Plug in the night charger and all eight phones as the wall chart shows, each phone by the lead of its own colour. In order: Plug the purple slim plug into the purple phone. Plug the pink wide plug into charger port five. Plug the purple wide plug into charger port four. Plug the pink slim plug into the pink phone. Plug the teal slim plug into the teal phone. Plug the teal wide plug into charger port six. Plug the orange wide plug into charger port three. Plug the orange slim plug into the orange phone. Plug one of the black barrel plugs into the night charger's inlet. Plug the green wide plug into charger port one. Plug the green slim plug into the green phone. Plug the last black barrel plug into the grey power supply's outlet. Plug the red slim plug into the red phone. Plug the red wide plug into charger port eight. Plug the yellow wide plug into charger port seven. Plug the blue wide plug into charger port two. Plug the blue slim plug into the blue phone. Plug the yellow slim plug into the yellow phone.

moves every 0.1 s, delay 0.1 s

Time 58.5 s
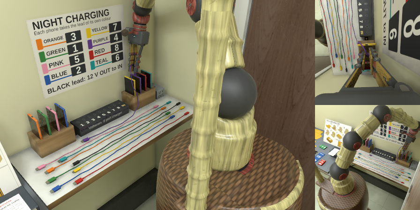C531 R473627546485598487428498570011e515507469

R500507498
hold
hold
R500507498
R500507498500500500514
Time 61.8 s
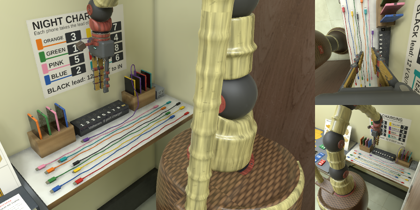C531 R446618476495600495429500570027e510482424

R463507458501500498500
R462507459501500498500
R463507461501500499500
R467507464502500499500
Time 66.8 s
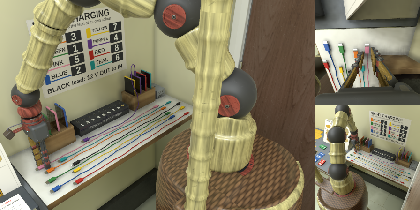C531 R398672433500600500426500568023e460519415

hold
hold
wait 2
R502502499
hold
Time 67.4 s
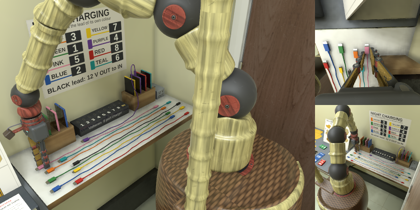C531 R398672433500600500426500568015e460520415

hold
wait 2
R506487503
R510472507
R514455513
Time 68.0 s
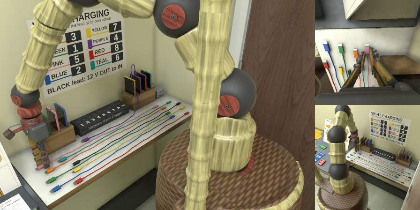C531 R399671433501600500426501568015e461519415

R519450517
R523452524502501498500
R528459530504501496500
R532467535506501494500
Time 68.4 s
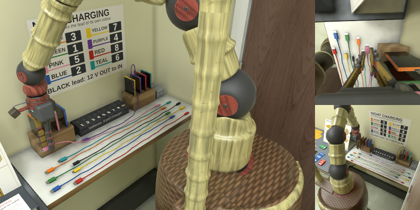C531 R405653440500600501427500568015e472505416

R535472538507501493500
R537475539507501492500
R537476540507501492500
R530477541509501492500
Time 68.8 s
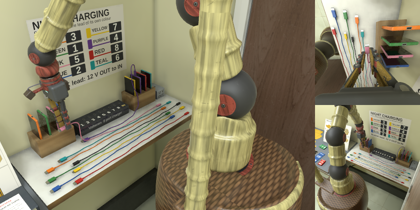C531 R418642455508599509428500569015e481498419

R519479541510501491500
R501486538512500488500
R484493535513500487500
R472498527513500487500
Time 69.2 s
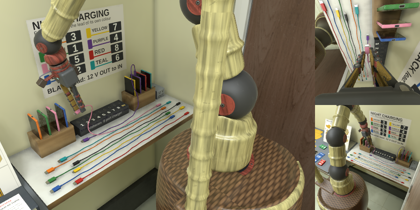C531 R426634471520596521428500570015e482497422

R470499520512500489500
R477498506
R486497496
R493493492
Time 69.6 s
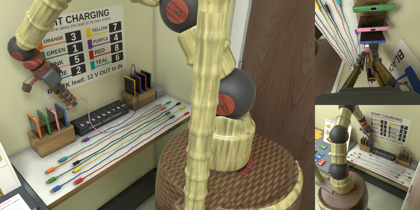C531 R415634479534588533429501570015e469508423

R495492493
R496490496499500502500
R497490497497500503500
R497491497493500507500
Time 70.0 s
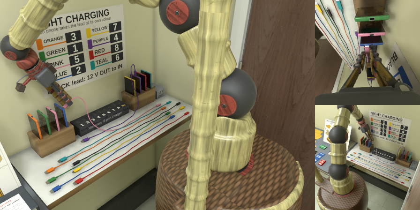C531 R412632476533588534428500570015e469508421

R498492496489500511500
R499493497486500513500
R500495498486500514500
R499497498486500514500
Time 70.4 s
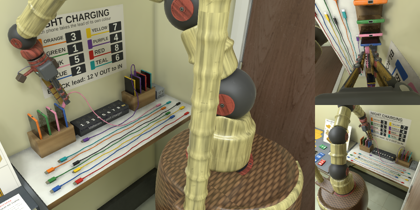C531 R411629475521595522428500570015e475502423

R499498498487500513500
R499498499491500508500
hold
R501498500499500501500
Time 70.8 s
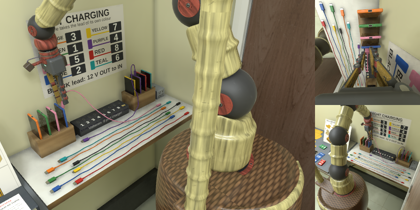C531 R410629474506600506428500570015e481499427

R502498501500500501493
R508498508501500500500
R516498517502500499500
R524498529504500498500
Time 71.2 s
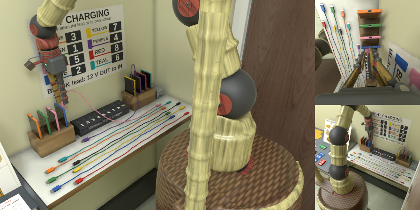C531 R410629475505600505428500569015e482499428

R530498537505500497500
R533498541506500496500
R533499542507501496500
R533500543508501496500
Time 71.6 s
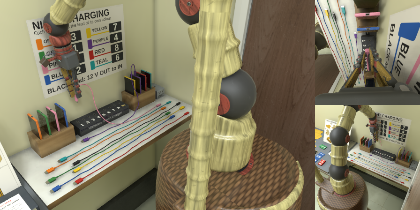C531 R421629489508599511428499569014e486498432

R532503541507500496500
R527513534506500496500
R520525525505500497500
R512536514
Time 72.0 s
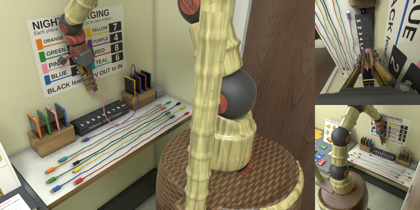C531 R433631505513597519428496570014e488500438

R505539505
R502535500
R501526499
R501513499
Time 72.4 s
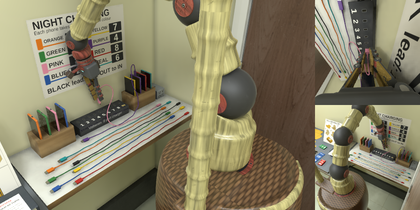C531 R436646509515597521428496570014e484508443

hold
hold
hold
hold
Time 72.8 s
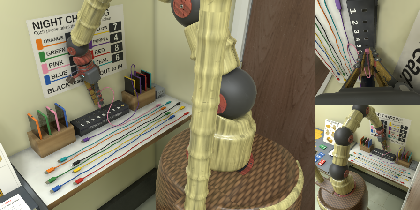C531 R436650509515597522428495570014e483510444

hold
hold
hold
hold
R501504498498500502500
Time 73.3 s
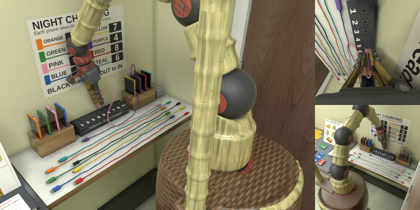C531 R436650509515597522428495570014e483510444

R501508498496499504500
R501510499496499503500
R501508500
R501507500
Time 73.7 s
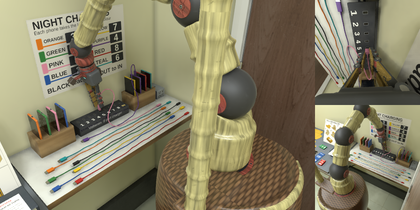C531 R435653508511598517428496569014e483511446

R501506499
R502504499
hold
hold
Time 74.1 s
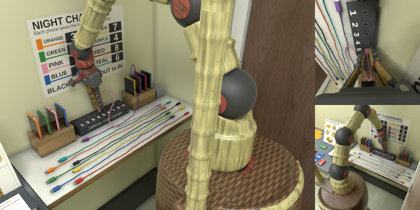C531 R435655508511598518428496569014e483512446

R502505499
R502508499
hold
hold
hold
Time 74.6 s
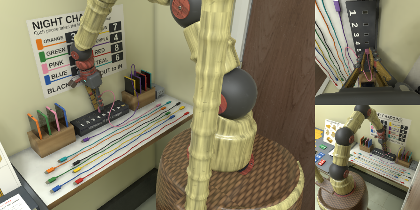C531 R435656508511598518428496569014e482513447

hold
R502506499
R502507499500500500514
R501504499500500500506
R501501499500500500510
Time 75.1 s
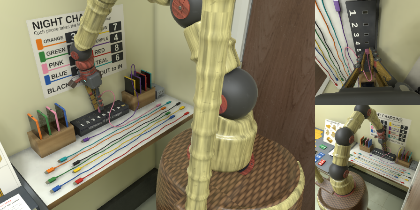C531 R435656508512598518428496569014e482513447

R501500499
hold
R502497500500500501500
R503494500
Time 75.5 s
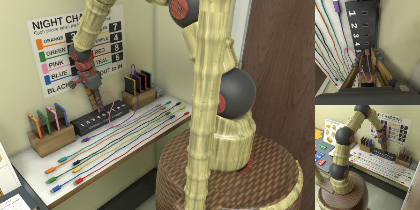C531 R435657508512598518428496569024e482513447

R503482501
R502467501
R502452502
R504446498499500500503
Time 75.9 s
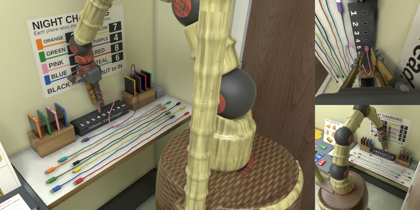C531 R435648508511598518428495569024e484509445

R505449487498500501500
R505458471496500502500
R506476455493500503500
R506490446492500504496
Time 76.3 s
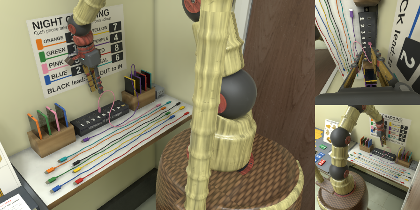C531 R437630501509599515428496569027e492497437

R506502442490500505500
R505508444490500506500
R502520454492503504506
R499534466495505503500
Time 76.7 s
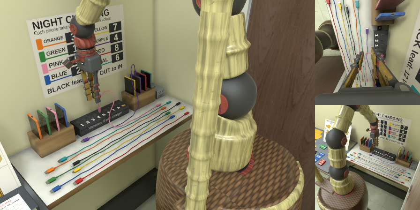C531 R439631479502600503428499569024e498491429

R495545485497506501500
R494548500498505501500
R492545508499503501500
R493541508
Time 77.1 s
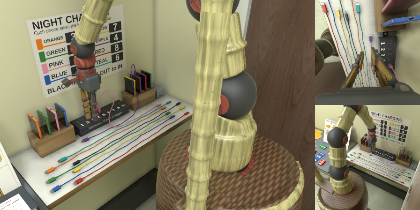C531 R436649474501600500433501575023e491498432

R495534506
R496527505
R498515503
R500505501
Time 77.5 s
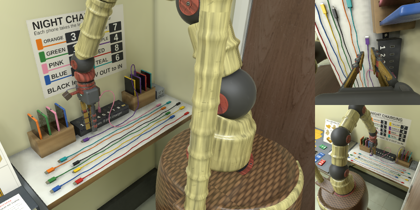C531 R433662476500600499434501575023e484508438

hold
hold
hold
R496504496500499500500
